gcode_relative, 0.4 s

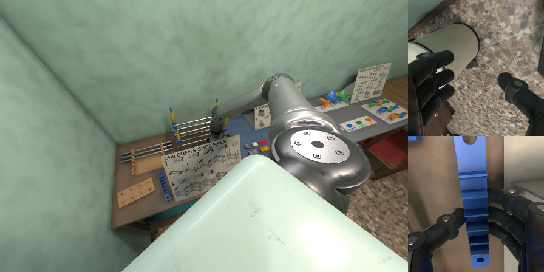R 444 -438 840, 1 1 -100, -91 42 0, 20, tips 0 -19 144, 23 19 146, 0 19 146, -23 19 146. L -193 315 524, -32 25 -91, 50 -77 -39, 50, tips 0 34 145, 23 -33 147, 0 -33 147, -23 -33 147. Base. Head -41 52. Camera 109 -52 1615, 46 -41 -78, -66 -75 0

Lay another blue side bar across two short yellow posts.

T1 G91 G1 X1.8 Y-2.3 Z101.9 A0.0 B-0.3 C-8.5 S5.2
T2 G91 G1 X0.0 Y0.0 Z0.0 A0.0 B0.0 C0.0 S50.0
